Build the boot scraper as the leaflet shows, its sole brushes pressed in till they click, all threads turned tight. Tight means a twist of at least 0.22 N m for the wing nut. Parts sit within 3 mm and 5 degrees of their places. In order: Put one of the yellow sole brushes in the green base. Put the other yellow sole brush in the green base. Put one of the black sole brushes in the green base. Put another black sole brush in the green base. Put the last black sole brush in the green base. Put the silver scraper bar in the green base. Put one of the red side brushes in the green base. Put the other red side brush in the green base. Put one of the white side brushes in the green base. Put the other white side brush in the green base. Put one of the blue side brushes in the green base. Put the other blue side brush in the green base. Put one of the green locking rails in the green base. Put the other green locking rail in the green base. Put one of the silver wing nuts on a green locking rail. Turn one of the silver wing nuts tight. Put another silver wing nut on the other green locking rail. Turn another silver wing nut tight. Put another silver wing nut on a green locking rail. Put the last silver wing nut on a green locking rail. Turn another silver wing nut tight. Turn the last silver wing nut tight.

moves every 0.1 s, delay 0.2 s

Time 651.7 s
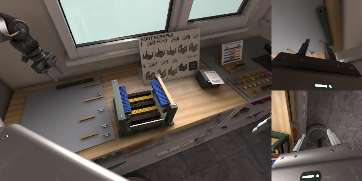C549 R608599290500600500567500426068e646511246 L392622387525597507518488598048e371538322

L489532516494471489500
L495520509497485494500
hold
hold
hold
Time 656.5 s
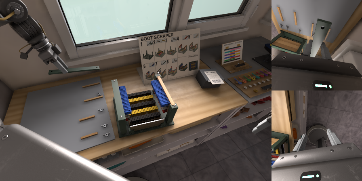C549 R608599290500600500567500426068e646511246 L417598374530595497467513594029e371534321

L540458464491502503500e519458502
L543463462491504504500e523463506
L547466462490505504500e529459507
L551469465490506504500e537459510
L554472471490508504500e545463514
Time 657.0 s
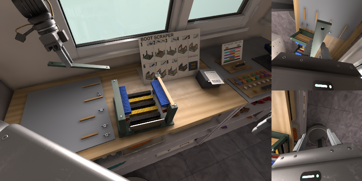C549 R608599290500600500567500426068e646511247 L438576356523596483470523593029e379512321

L559477480490512503500e556469520
L563485489491516501500e563476524
L565497493494522496500e561487525
L565510495497527492500
L563521498500531488500
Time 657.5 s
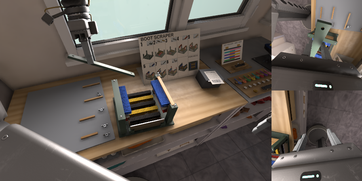C549 R608599291500600500567500426068e646511247 L467565345511593465488537592029e404494330

L560528503502533485500
L556534511503535484500
L553537519504535484500
L551538525504535484500
L551538527504535484500
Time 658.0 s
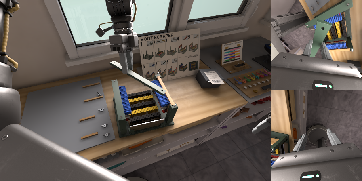C549 R608599290500600500567500426068e646511247 L497578348509591460549531582029e433497342

L550538528504534484500
L548538528504533485500
L541536524503528487500e554534502
L532531518503521490500e540533501
L518519510502512494500e522523501
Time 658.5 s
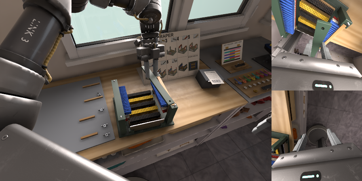C549 R608599290500600500567500426068e646511247 L522598362509591460592508538029e464509347

Le508509500
hold
hold
hold
hold
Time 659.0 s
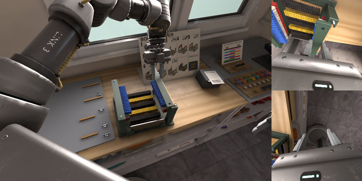C549 R608599291500600500567500426068e646511247 L529604366510592461597500525029e475518347

L501501500499500500500
hold
hold
hold
L504500500499500499500
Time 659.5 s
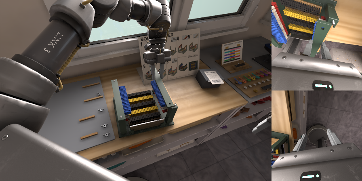C549 R608599290500600500567500426068e646511246 L529604366510591461597500525029e476519347

L508501502498500499500
L513502503498500499500
L517503504497500499500
L514505503
L509508502498500500500
L503509501
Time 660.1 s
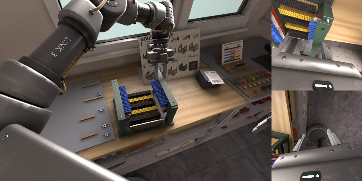C549 R608599290500600500567500426068e646511246 L534605367511590458597500525029e482522345

L500508500
L499506499
L500505500
hold
hold
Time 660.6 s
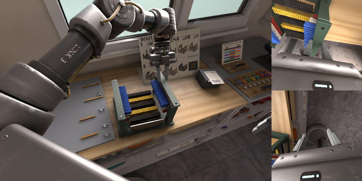C549 R608599290500600500567500426068e646511247 L536609367511589456597500525029e486527345

hold
L500501500
L500502500
L500505500
L500506500
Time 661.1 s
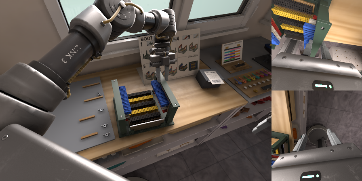C549 R608599290500600500567500426068e646511247 L536610368511589456597500524029e486527345

L500506499
L500503499
hold
L500502500
hold
hold
